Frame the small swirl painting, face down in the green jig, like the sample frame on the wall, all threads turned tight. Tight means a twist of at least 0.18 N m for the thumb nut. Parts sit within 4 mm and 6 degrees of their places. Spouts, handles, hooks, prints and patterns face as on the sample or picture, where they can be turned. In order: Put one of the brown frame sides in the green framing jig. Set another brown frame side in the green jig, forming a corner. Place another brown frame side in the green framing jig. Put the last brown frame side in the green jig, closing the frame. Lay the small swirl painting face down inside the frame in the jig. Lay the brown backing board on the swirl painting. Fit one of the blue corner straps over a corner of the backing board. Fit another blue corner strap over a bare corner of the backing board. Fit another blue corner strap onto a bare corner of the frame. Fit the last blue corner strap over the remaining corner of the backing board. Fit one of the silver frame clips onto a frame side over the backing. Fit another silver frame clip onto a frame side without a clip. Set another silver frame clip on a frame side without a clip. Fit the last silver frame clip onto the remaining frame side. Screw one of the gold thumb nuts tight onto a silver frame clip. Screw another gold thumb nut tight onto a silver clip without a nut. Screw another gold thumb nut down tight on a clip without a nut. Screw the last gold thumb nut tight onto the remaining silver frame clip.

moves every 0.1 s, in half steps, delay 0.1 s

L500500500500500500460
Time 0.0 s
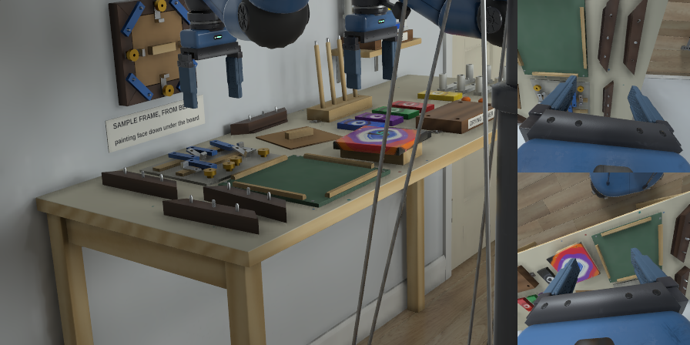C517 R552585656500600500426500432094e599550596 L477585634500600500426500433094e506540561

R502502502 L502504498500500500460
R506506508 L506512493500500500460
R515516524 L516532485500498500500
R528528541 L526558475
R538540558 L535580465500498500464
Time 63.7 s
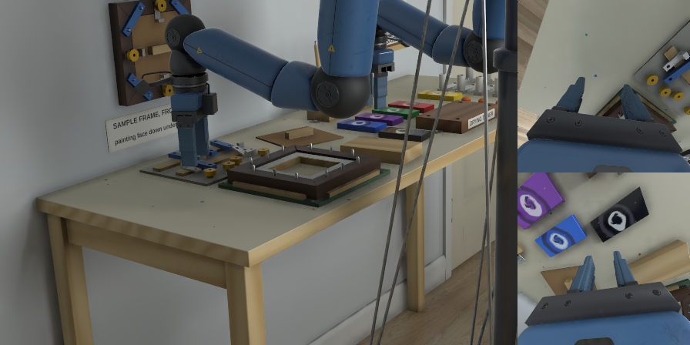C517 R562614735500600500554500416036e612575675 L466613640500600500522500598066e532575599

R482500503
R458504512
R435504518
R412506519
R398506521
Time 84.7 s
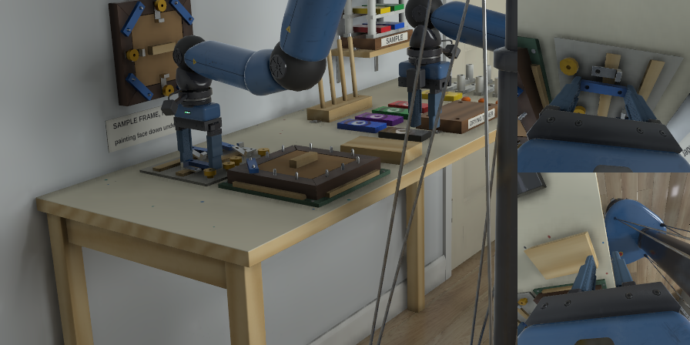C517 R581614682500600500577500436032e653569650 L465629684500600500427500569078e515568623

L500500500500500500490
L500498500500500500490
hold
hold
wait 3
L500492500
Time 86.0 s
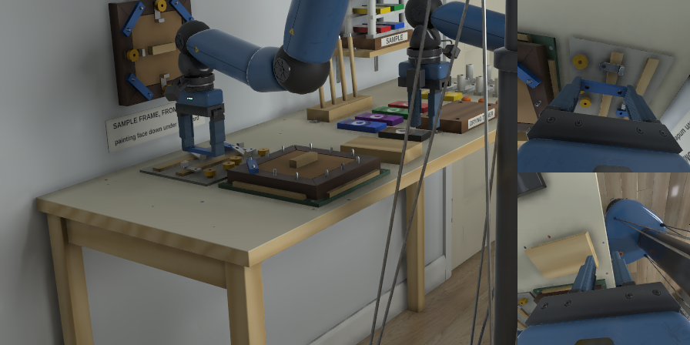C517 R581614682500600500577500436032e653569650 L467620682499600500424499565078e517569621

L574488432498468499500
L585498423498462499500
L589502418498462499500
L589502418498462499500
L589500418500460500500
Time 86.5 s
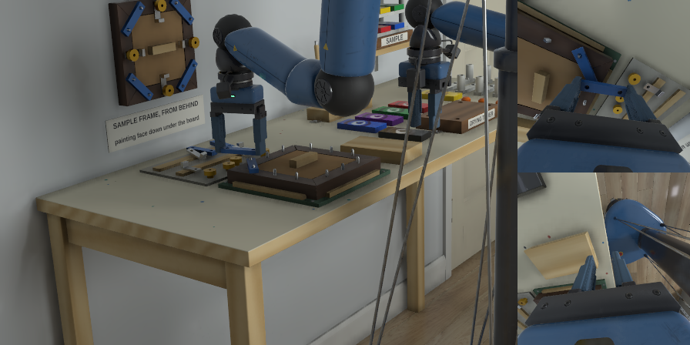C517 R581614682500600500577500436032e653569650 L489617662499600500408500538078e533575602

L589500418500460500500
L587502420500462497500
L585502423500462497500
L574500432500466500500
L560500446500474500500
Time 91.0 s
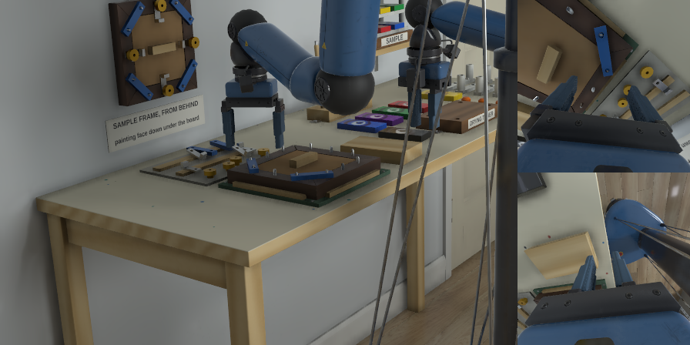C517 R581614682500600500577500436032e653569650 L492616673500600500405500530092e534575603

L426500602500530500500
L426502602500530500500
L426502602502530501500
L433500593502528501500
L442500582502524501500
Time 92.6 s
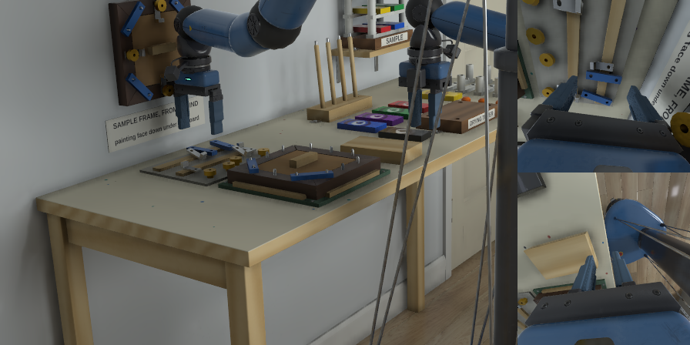C517 R581614681500600500577500436032e653569650 L463617712499600500425500566091e507552645

L499534502
L499548502
L499548502
L499538502
L500526500
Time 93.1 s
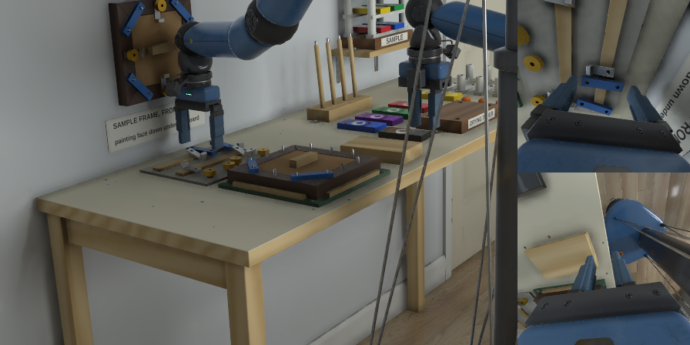C517 R581614682500600500577500436032e653569650 L463626713499600500425500566092e506550647

L501512498501498498500
L501502498
L501502498500500500500
hold
L500500500500500500460
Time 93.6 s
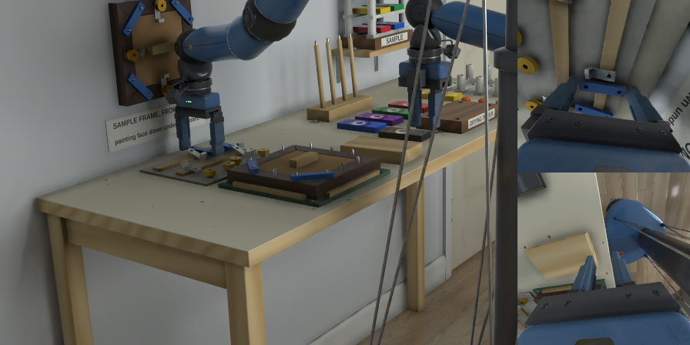C517 R581614681500600500577500436032e653569650 L463629713500600500424500565092e505549648

L500498500500500500460
L500498500500500500460
hold
L501500498500500500460
L500500500500500500490
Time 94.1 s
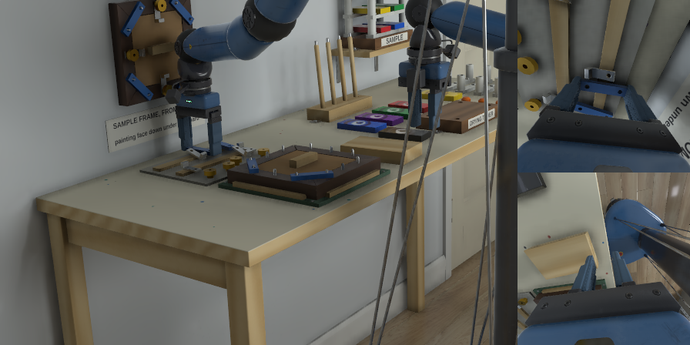C517 R581614682500600500577500436032e653569650 L463629713500600500424500565078e505549648

L500500500500500500490
L500500500500500500490
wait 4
L500492500
L501482498
L507464495500496500500
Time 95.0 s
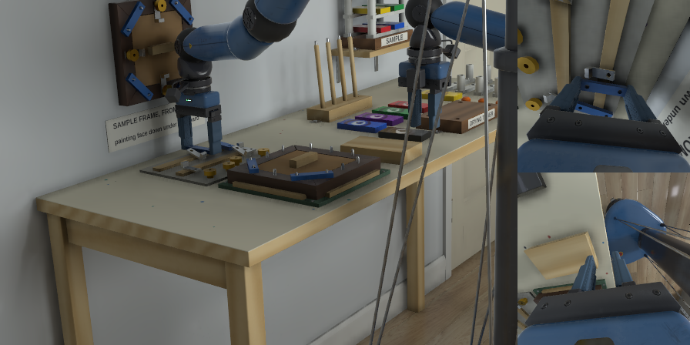C517 R581614682500600500577500436032e653569650 L463628713500600500424500565078e505549648

L518450492500492500500
L539456479500484500500
L564472465500474500500
L586486455498464499500
L598496447498456499500
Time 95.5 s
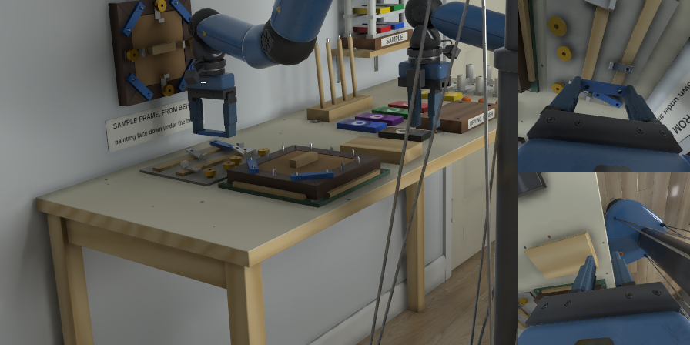C517 R581614682500600500577500436032e653569650 L474618707499600501415499553078e513559639

L604502444498454499500
L605502445498454499500
L605502445500454500500
L602502445500454500500
L586502452500460497500
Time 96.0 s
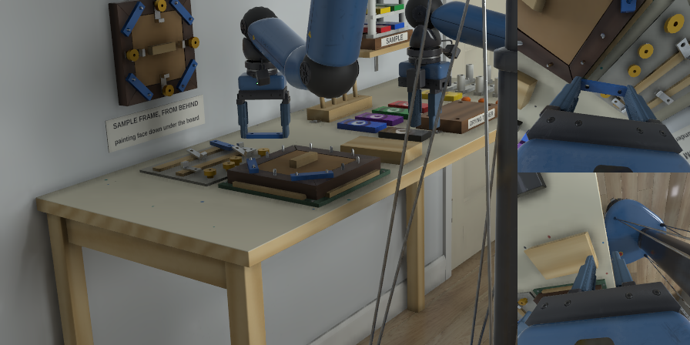C517 R581614682500600500577500436032e653569650 L502617692499600500401499512078e529571620

L568500464500470497500
L544500477498480499500
L523502488498490499500
hold
hold
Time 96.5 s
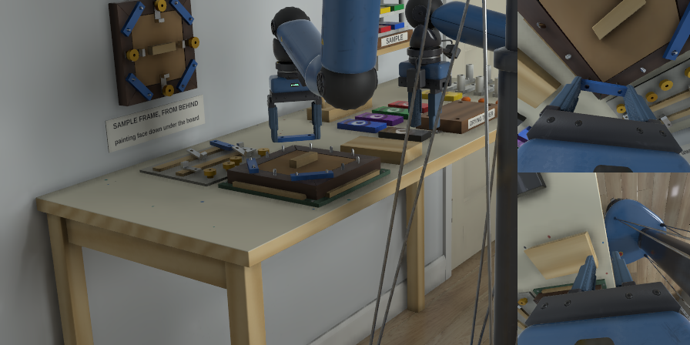C517 R581614682500600500577500436032e653569650 L515618685500600500400500491078e535574610

hold
hold
hold
L501504498503498500500
L501510498504498501500
L500516497
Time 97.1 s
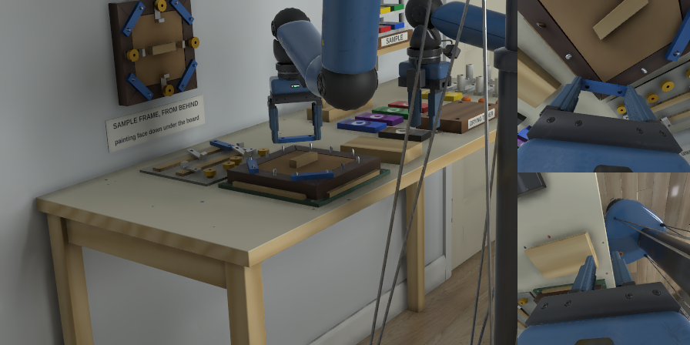C517 R581614682500600500577500436032e653569650 L515618685500600501400500491078e535574609

L500520497503500500500
L501522498
L500524500
L500522500
L500516500
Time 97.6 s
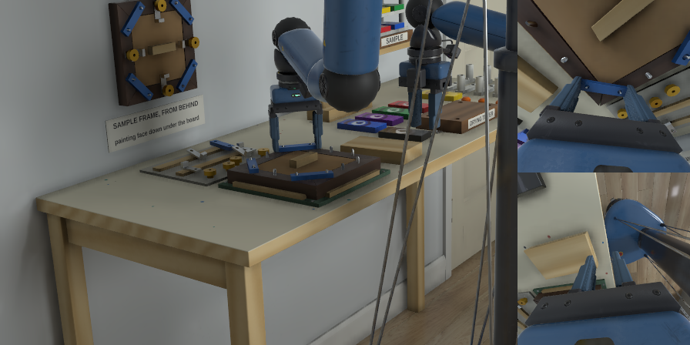C517 R581614681500600500577500436032e653569650 L515623685500600503400500491078e536575607

L500510500
L500508500500500500500
L500504500
L500502500
hold
hold
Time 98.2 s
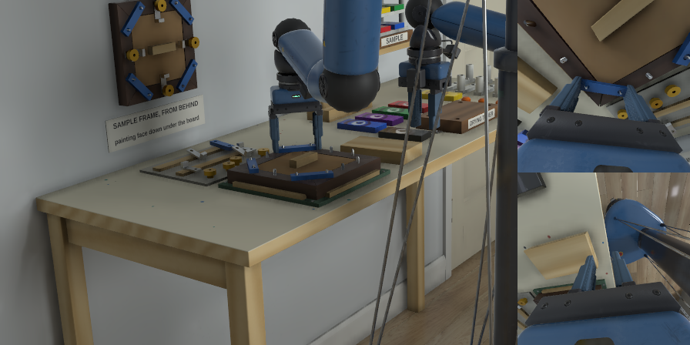C517 R581614682500600500577500436032e653569650 L515623685500600503400500490078e536575607

L500502500500500500510
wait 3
L500500500
hold
L500494500
L500486500
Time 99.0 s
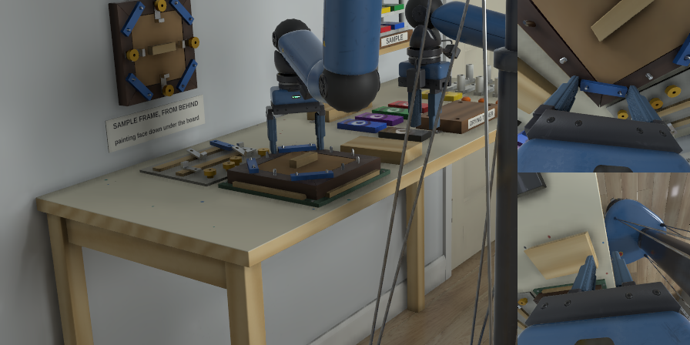C517 R581614682500600500577500436032e653569650 L515623685500600503400500491088e536575607

L500474500
L500464500
L476468522500490500500
L434484562498476499500
L406496588498466499460
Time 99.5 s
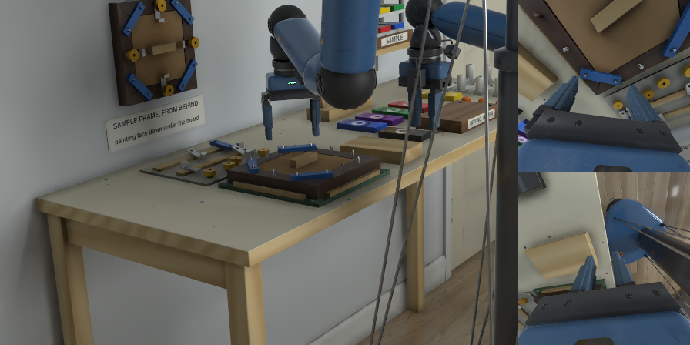C517 R581614681500600500577500436032e653569650 L511616688500600503401500485088e535574610

L401500591498464499460
L404502587497466500460
L406502585499466502460
L414500579500468500464
L426498568500472500500
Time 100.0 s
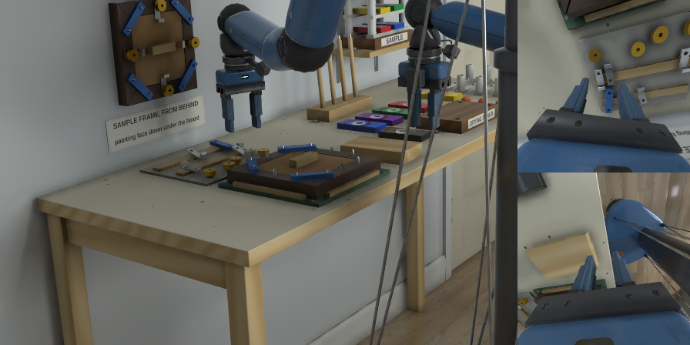C517 R581614682500600500577500436032e653569650 L485617713500600500411500454048e520562637

L446500551502480501500
L467500529502488501500
L485500514
L496500505500498500500
hold
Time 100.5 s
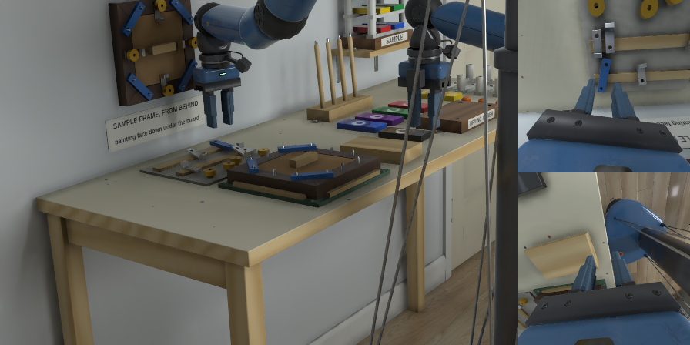C517 R581614682500600500577500436032e653569650 L474616722500600500418500442032e510549651

hold
hold
hold
L500506500
L501514498
L503528500
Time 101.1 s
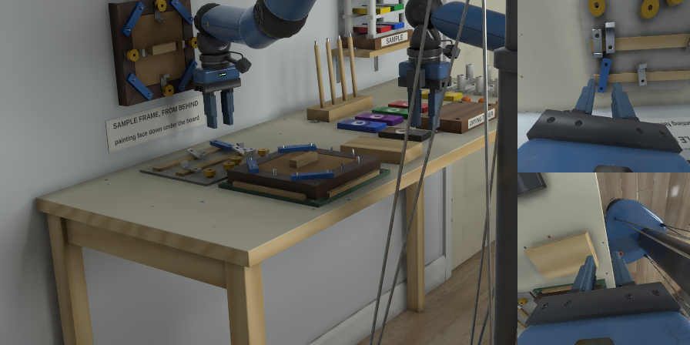C517 R581614682500600500577500436032e653569650 L474617722500600500419500442032e510548652

L503540500502498501500
L501542498
L501536498
L500522500
L500512500
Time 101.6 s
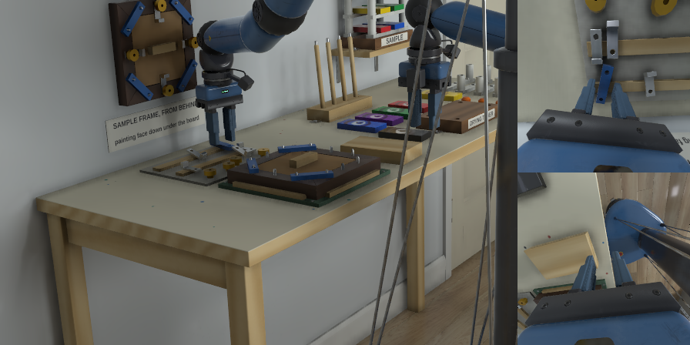C517 R581614682500600500577500436032e653569650 L475627722500600500419500441032e509547653

hold
hold
L500500500500500500468
hold
hold
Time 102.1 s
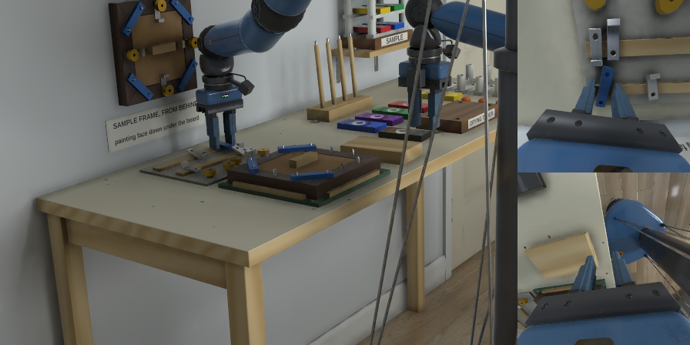C517 R581614682500600500577500436032e653569650 L475629722500600501419500441032e509546654

hold
hold
hold
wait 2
L500490500
L501478498
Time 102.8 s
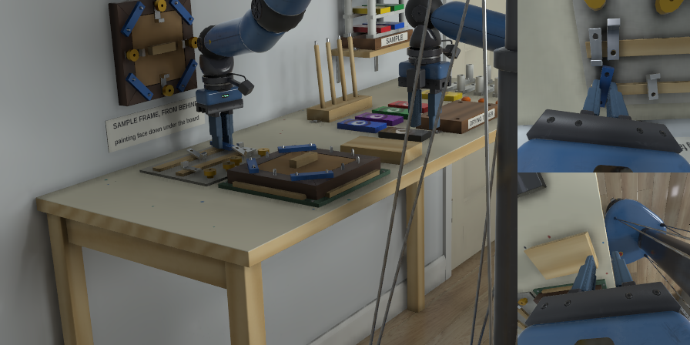C517 R581614682500600500577500436032e653569650 L475629722500600501419500441017e509546654

L508462494499502502500
L519452484499504502500
L541458464500508500500
L561474444498514499500
L577490429498518499500
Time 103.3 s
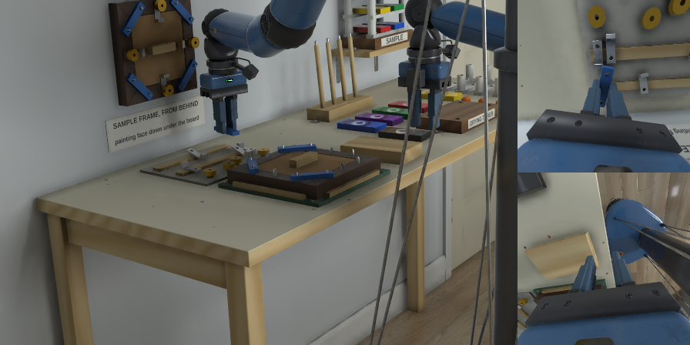C517 R581614682500600500577500436032e653569650 L479619719499600501417500444017e514555646

L588498422498520499500
L594502418498520499500
L594502418498520499500
L592502418498522499500
L592502418500522500500
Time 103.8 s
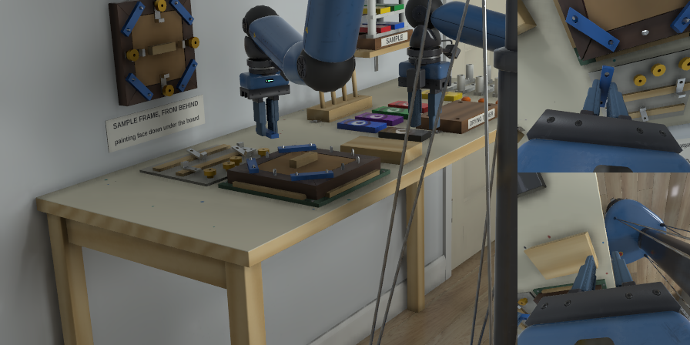C517 R581614682500600500577500436032e653569650 L503617698499600500408500460017e529570623

L594502418500520500500
L594502418498520499500
L592502418498522499500
L589502421498520499500
L580502429498518499500
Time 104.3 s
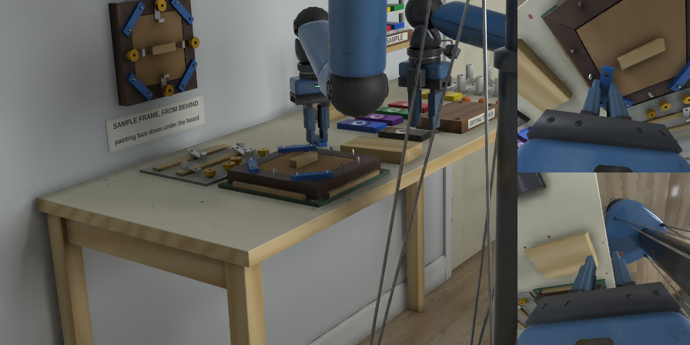C517 R581614682500600500577500436032e653569650 L528617675499600501402499479017e539576598

L566502441498516499500
L543502463498510499500
L521502481
L508502494
L503502500500502500500
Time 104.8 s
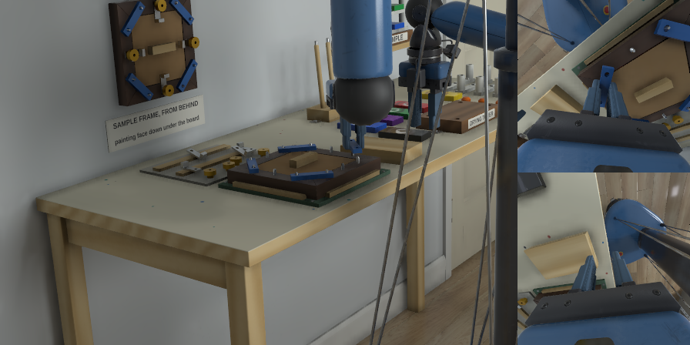C517 R581614681500600500577500436032e653569650 L543618662499600500400499490017e539575584

hold
hold
hold
L501504498
L501510498501502498500
L500516500
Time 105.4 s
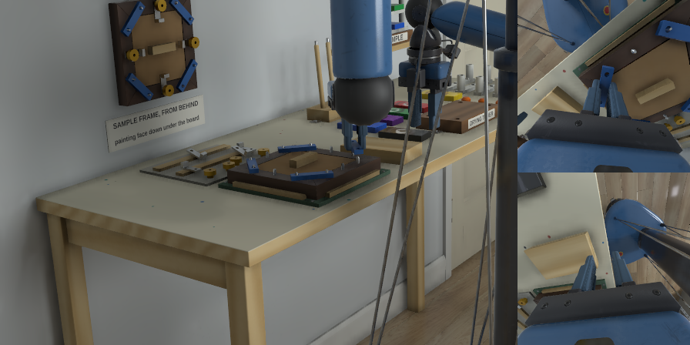C517 R581614682500600500577500436032e653569650 L543618662499600500400499491017e539575584

L500520500500502500500
L501522498
L501524498
L502522501
L502516501
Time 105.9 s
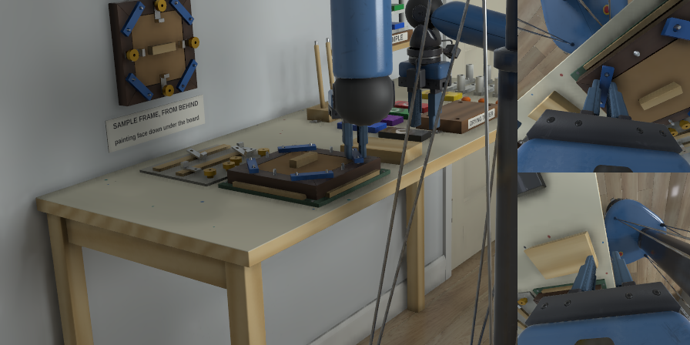C517 R581614681500600500577500436032e653569650 L543623662500600500400500493017e539575583

L502512501
L502510501
L502506501
L502504501
hold
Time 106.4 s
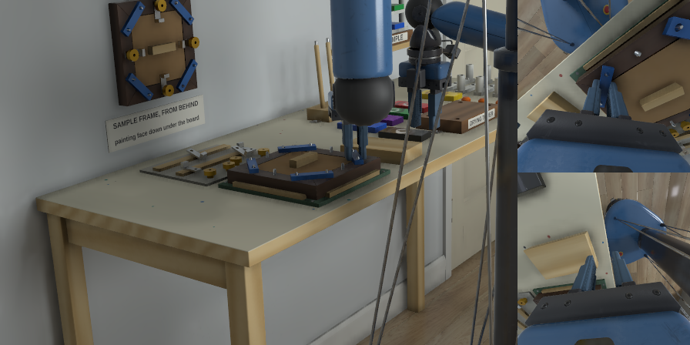C517 R581614681500600500577500436032e653569650 L543623662500600500400500493017e539575583

hold
L502504501502500501513
hold
hold
L502502501501500498500
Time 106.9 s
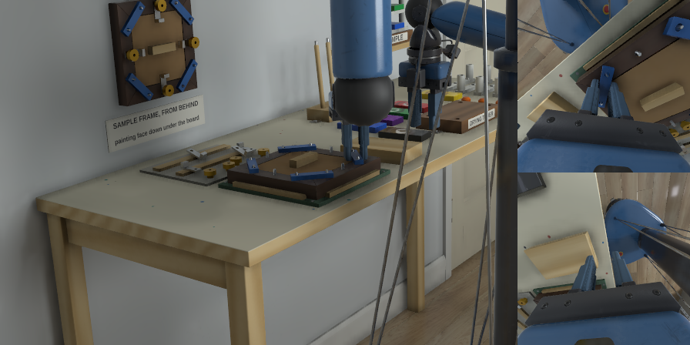C517 R581614681500600500577500436032e653569650 L543623662499600500400499493028e539575583

L500500500
hold
L500498500
L500490500
L500478500
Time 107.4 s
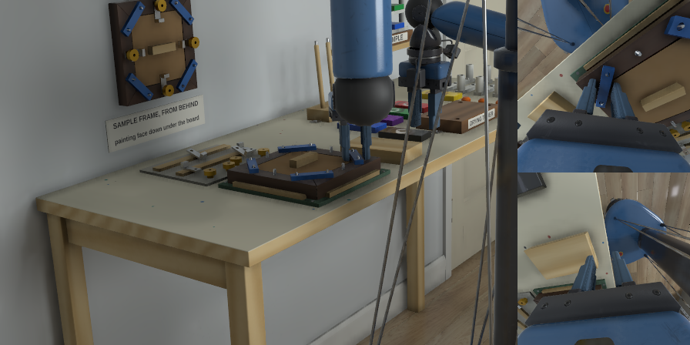C517 R581614682500600500577500436032e653569650 L543623662500600501400500493030e539575582

L500466500
L483466514500494500500
L451478539500480500500
L425492560500470500500
L413498568499466502500
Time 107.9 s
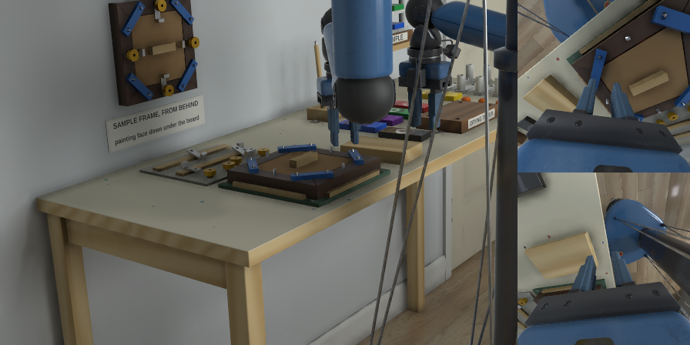C517 R581614681500600500577500436032e653569650 L536616667500600501401500483030e540576587

L410500571499466502500
L410502571500464500500
L412502569500464500500
L410500568500464500500
L409500569502464501500
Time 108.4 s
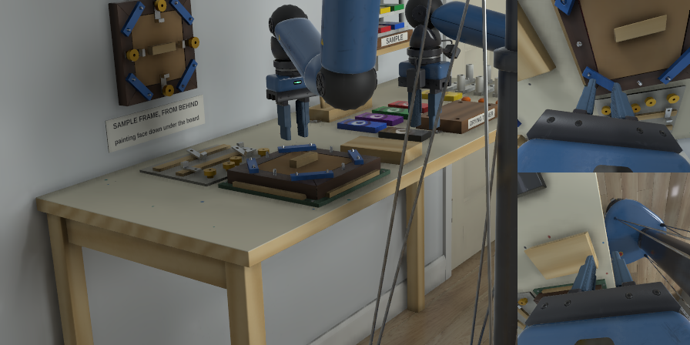C517 R581614682500600500577500436032e653569650 L512616686501600500412500452030e535574609

L412500569500466503500
L421500564499470502500
L433500553502474501500
L453500536502480501500
L475500520502488501500
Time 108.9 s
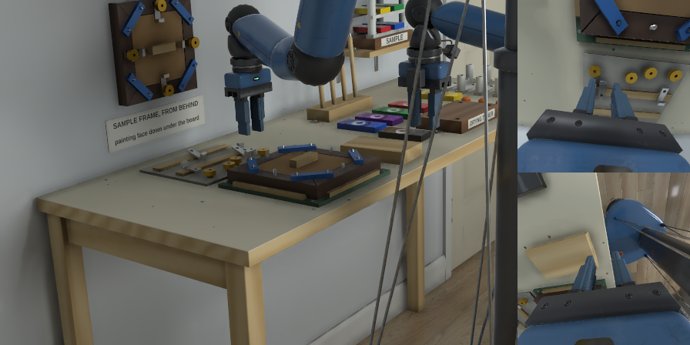C517 R581614682500600500577500436032e653569650 L490617703500600500430500429030e524567629

L489500509
hold
L500498500500500500500
hold
hold
hold
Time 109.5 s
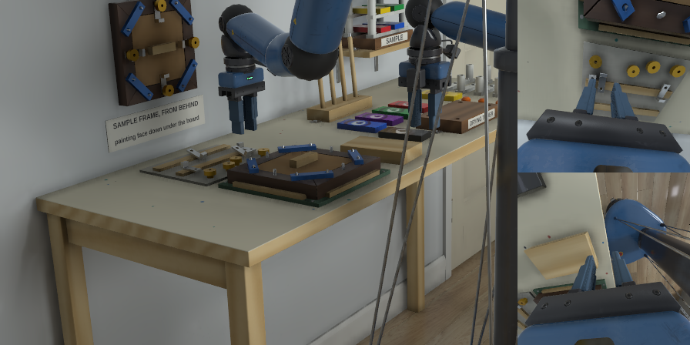C517 R581614682500600500577500436032e653569650 L488617705500600500433500426030e521565632

L502506501
L502514501
L502526501500498500500
L500538503500496500500
L499540502
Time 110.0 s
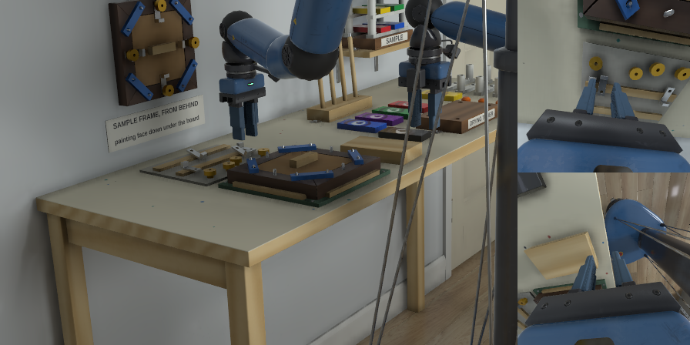C517 R581614682500600500577500436032e653569650 L488621705500600500433500425030e522565633

L499534502
L500522500
L500510500
hold
L500500500
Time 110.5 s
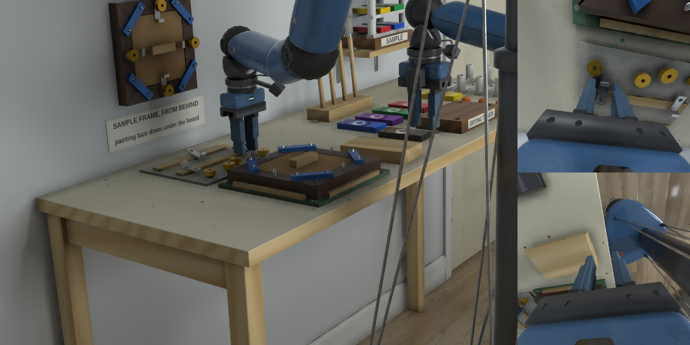C517 R581614682500600500577500436032e653569650 L488628705500600500434500425030e521565633

L500500500500500500470
hold
hold
hold
hold
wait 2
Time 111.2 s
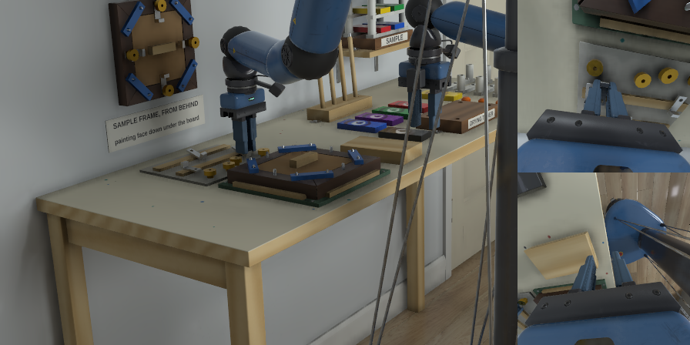C517 R581614682500600500577500436032e653569650 L488628705500600500434500425015e521565633

hold
L500492500
L501482498
L505466494
L509454487
L517458467
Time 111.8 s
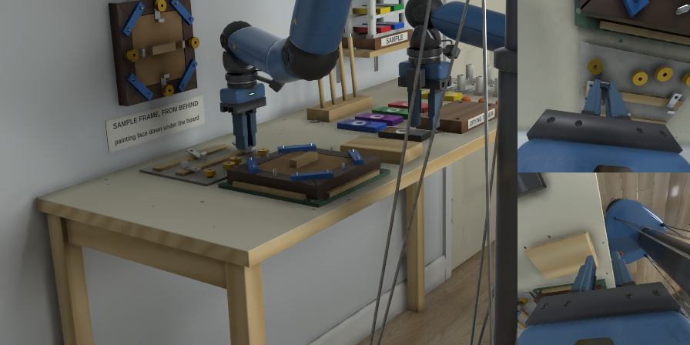C517 R581614682500600500577500436032e653569650 L488624705500600500434500425015e522565632

L528470445500498500500
L538484425
L546494410498498499500
L548500404498498499500
L548502407
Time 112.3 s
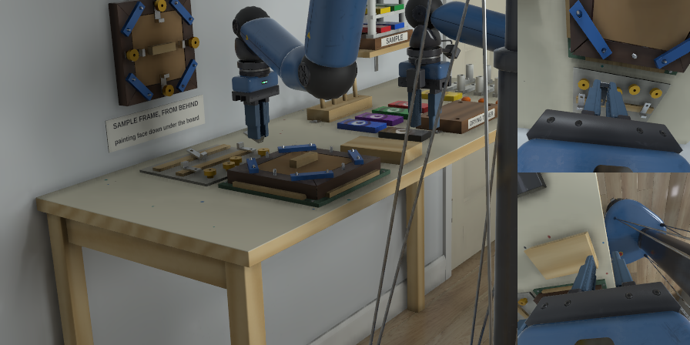C517 R581614682500600500577500436032e653569650 L497617689500600500435500424015e529572617

L542502420
L532500438500498500500
L520500462
L510500479
hold
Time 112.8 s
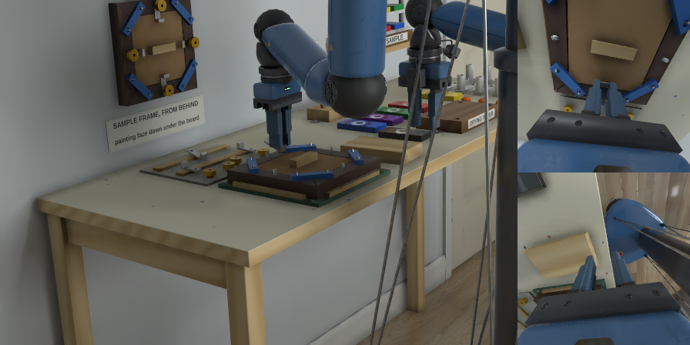C517 R581614681500600500577500436032e653569650 L507617669500600501436500423015e538576598

hold
hold
hold
hold
L500502500497500497500
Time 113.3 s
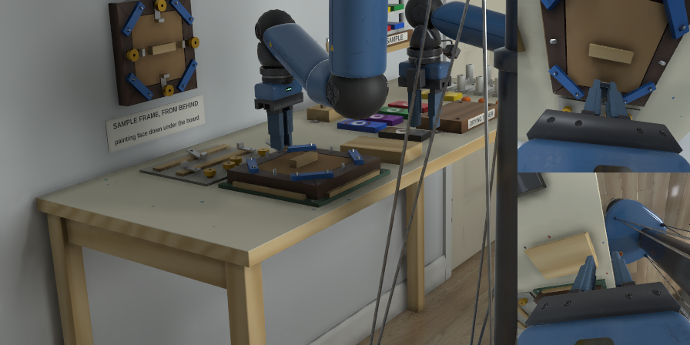C517 R581614682500600500577500436032e653569650 L507617669500600501436500423015e538576597

L497502500494500495500
L493502502492500491500
L490502505491500489500
L492502503492500491500
L496500502495500493500
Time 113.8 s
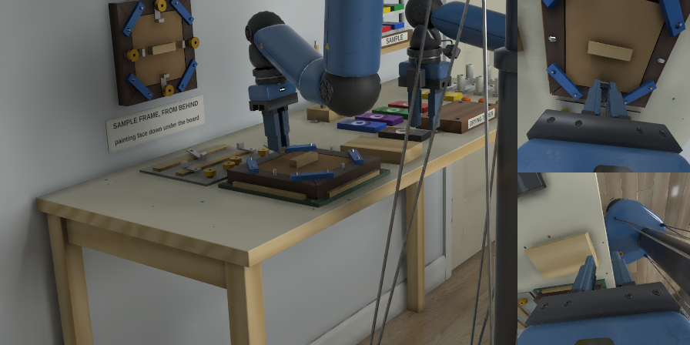C517 R581614682500600500577500436032e653569650 L506618669507600494436500423015e536575601

hold
hold
hold
hold
hold
L500504500
